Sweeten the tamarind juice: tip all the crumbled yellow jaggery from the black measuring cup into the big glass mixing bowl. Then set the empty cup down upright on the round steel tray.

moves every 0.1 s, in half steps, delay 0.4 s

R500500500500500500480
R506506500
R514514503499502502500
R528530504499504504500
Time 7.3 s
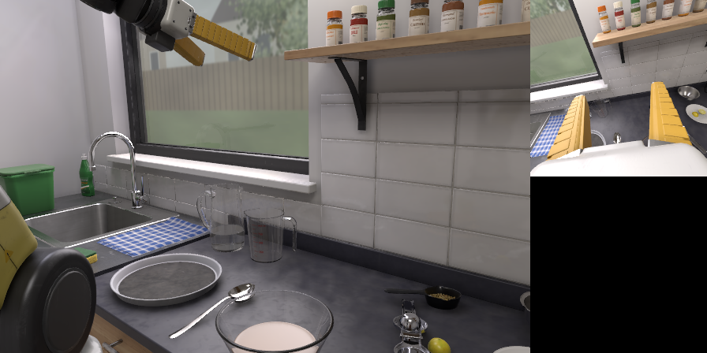C511 R482483449562536570575500434111e431471293

R545546506496506505500
R563562509495506507500
R577576512495508509500
R582586514495510509500
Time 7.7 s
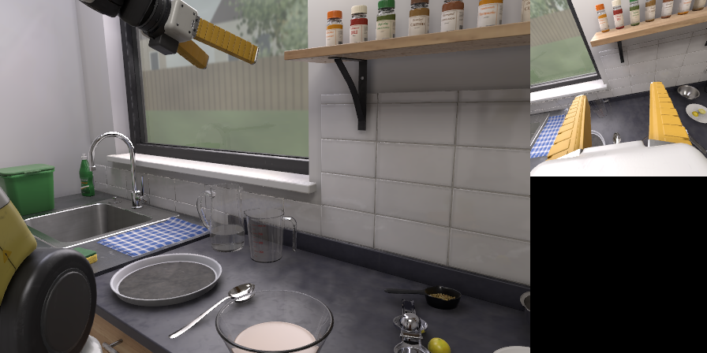C511 R484485449562537569574501433100e430471294

R583586512493510508500
R586586511493510508500
R587588513492510510500
R584586514492512510500
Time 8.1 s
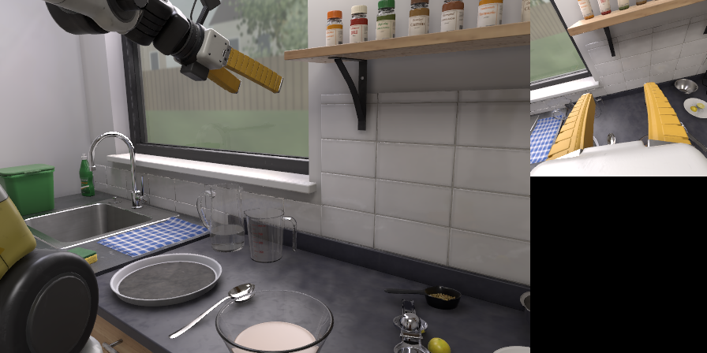C511 R498499451563542565571503429091e424467301

R585588512492512510500
R583586512493510508500
R584586510493510508500
R585588512492512510500
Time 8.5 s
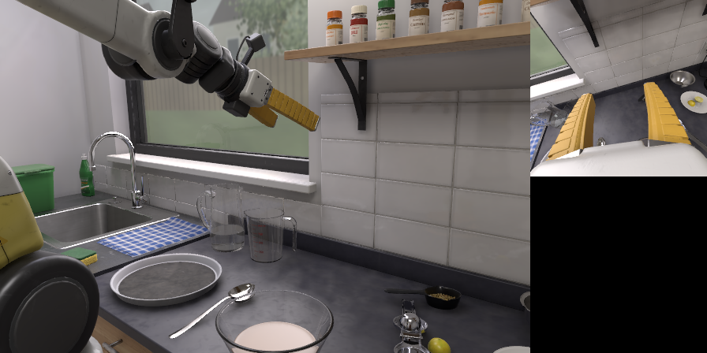C511 R516518454565548559566503425091e424461317

R584586514494512511500
R585586512495512509500
R583586512493512508500
R581586513493512508500
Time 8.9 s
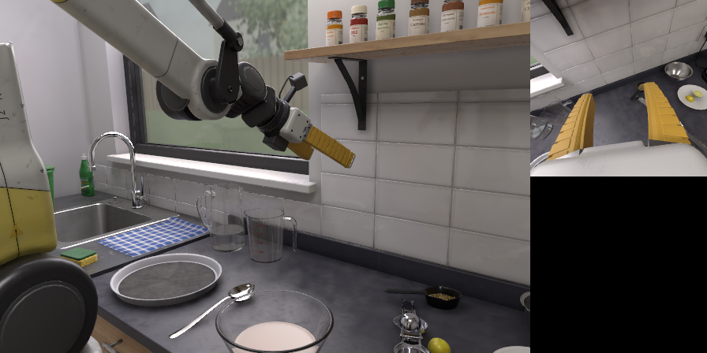C511 R534536457566554552560504420091e434458338

R582588514493512508500
R582586514493510508500
R582588514493510508500
R582588514495512509500
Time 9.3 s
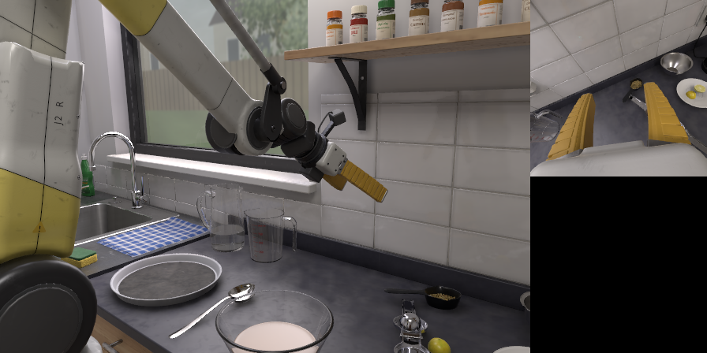C511 R552554459567560544553504415091e449460357

R580588515495512509500
R576588513493512506500
R574588515493512506500
R563580515495510507500
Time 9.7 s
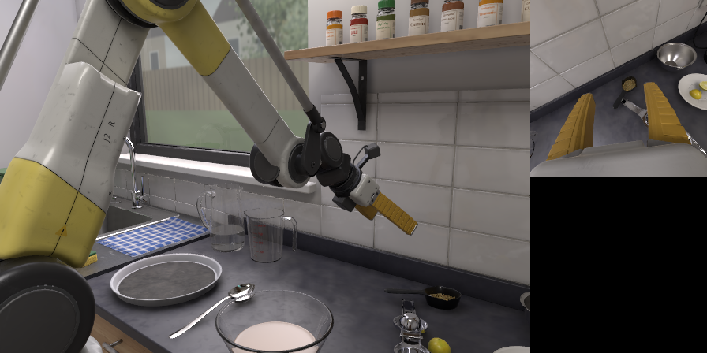C511 R572576463567565535545503411091e470472377

R553570513496508505500
R535550509497506503500
R521532506497504503500
R511518504
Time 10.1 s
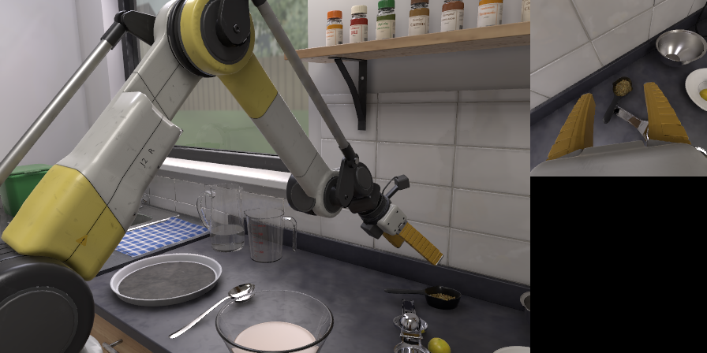C511 R586592466566569528538501408091e481482386

hold
hold
hold
R500500500
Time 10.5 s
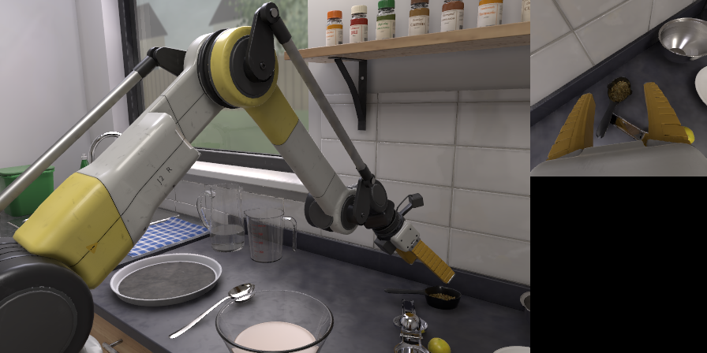C511 R593602468566572524535500406091e488493392

hold
R504506501
R507512503
R518528509
R527544512
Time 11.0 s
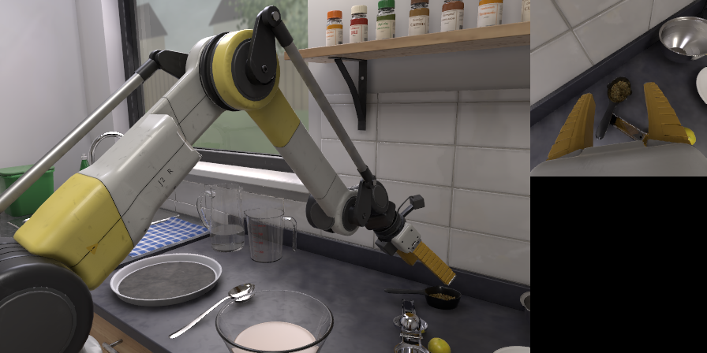C511 R593602468565572524535500406091e489494393

R533554514
R536556513
R530548511
R522538508
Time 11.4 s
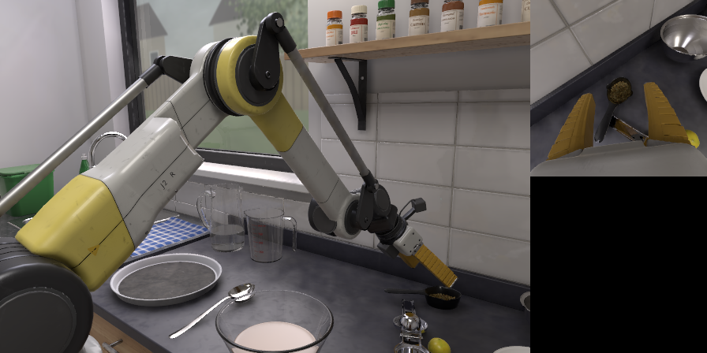C511 R595606469565572524535500406091e492499395

R517528506
R511520504
R507512503
hold
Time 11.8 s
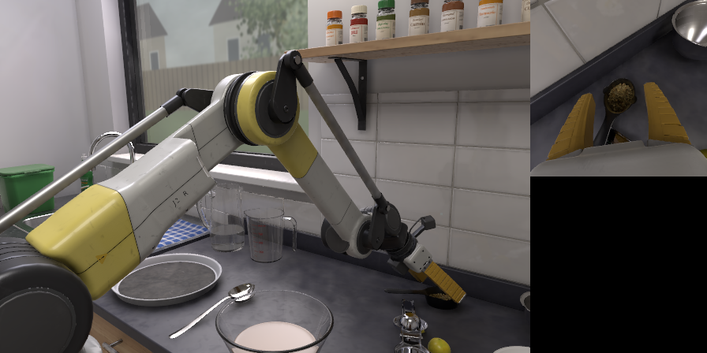C511 R602616471565572524535500406091e497508398

hold
R500500500500500500469
hold
hold
